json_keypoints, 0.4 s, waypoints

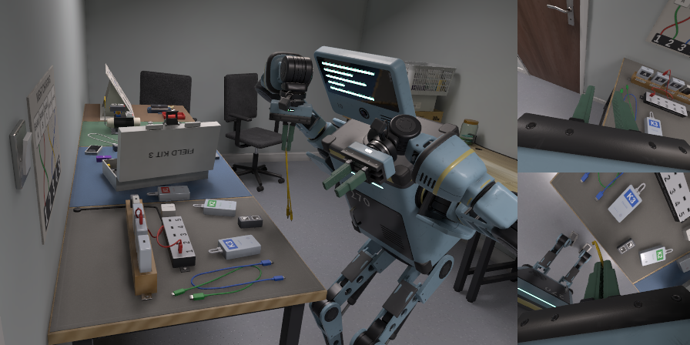R 445 -57 304, 0 -1 -100, 81 -59 0, 3. L 527 236 311, 87 -1 -50, -1 -100 0, 30. Base. Camera 1107 817 630, -52 -78 -35, -85 52 9
{"right": {"points": [445.5, -56.3, 423.7, 436.3, -50.6, 303.7, 454.5, -64.0, 303.8]}, "left": {"points": [422.6, 237.7, 370.1, 526.6, 211.2, 310.7, 527.1, 261.5, 310.5]}, "base": [0.0, 0.0, 0.000]}

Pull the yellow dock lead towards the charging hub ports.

{"right": {"points": [445.4, -55.8, 419.7, 437.4, -50.4, 299.7, 453.5, -62.3, 299.8]}, "left": {"points": [422.7, 237.6, 370.3, 526.6, 211.1, 310.9, 527.2, 261.4, 310.8]}, "base": [0.8, -0.1, 0.000]}
